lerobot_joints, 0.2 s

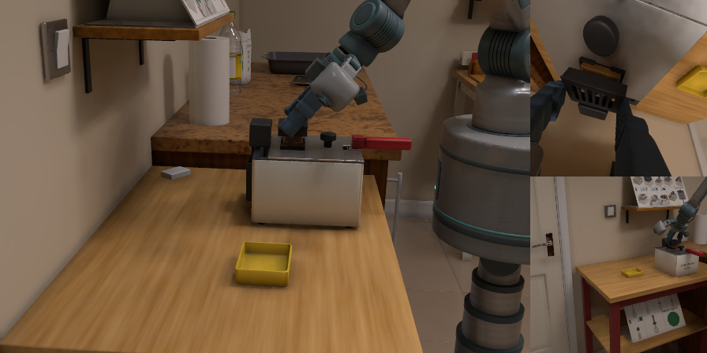R joints -58 22 124 94 -23 -64, 402 417 188, 58 20 -79, -35 94 -2, 76. Torso joints 229. Camera -32 1523 473, 38 -87 -31, -91 -41 2
{"j1.pos": -58.3, "j2.pos": 22.2, "j3.pos": 124.4, "j4.pos": 94.3, "j5.pos": -23.1, "j6.pos": -63.8, "grip.pos": 84, "t1.pos": 229.2}

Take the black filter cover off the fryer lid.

{"j1.pos": -60.0, "j2.pos": 20.4, "j3.pos": 121.3, "j4.pos": 105.5, "j5.pos": -24.3, "j6.pos": -75.4, "grip.pos": 74, "t1.pos": 229.3}
